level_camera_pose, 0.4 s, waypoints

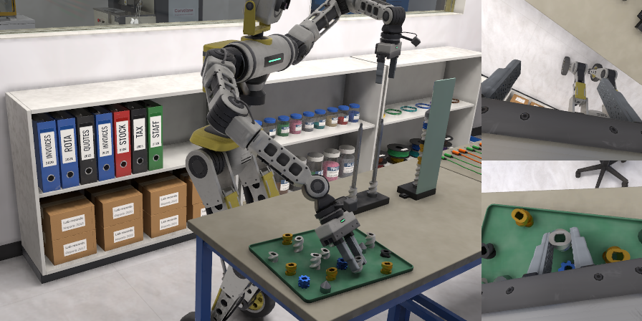R 314 708 1182, 50 74 -44, -66 0 -75, 25. L 522 409 1929, 0 100 0, -56 0 -83, 110. Base. Camera 741, 2 36 93, 100 -4 0
R578677545550574456434500425025 L630602732500600500444500417110 B500500500

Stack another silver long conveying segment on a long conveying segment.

R591646566554569452433500426000
